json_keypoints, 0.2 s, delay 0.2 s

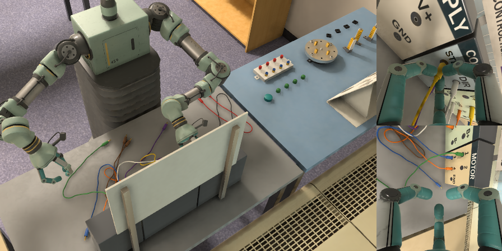R 492 -450 1088, 46 32 -83, 83 -48 28, 27, tips 0 -22 133, 19 11 132, -19 10 133. L 639 33 973, 89 0 -45, 45 0 89, 10, tips 0 14 132, 11 -6 132, -11 -6 132. Base. Camera 1300 -538 2317, -49 37 -79, 57 82 3
{"right": {"points": [436.5, -488.3, 1187.5, 472.3, -438.7, 1081.7, 511.6, -461.1, 1094.9], "thumb": [0.0, -21.6, 132.6], "index": [18.8, 10.8, 132.3], "middle": [-18.7, 10.3, 132.9]}, "left": {"points": [532.1, 33.0, 1027.5, 645.8, 32.5, 986.5, 632.2, 32.6, 959.7], "thumb": [0.0, 14.2, 131.8], "index": [11.3, -6.0, 131.6], "middle": [-10.8, -5.5, 131.6]}, "base": [0.0, 0.0, 0.000]}

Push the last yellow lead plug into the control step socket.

{"right": {"points": [436.1, -488.2, 1187.7, 471.9, -438.6, 1081.8, 511.1, -461.0, 1095.1], "index": [18.4, 10.1, 132.4], "middle": [-18.9, 10.3, 133.0]}, "left": {"points": [534.8, 33.0, 1026.9, 646.1, 32.5, 981.0, 637.0, 32.6, 963.2], "thumb": [0.0, 2.9, 124.3], "index": [-1.9, 1.1, 121.5], "middle": [2.8, 1.8, 120.5]}, "base": [0.1, 0.0, 0.000]}
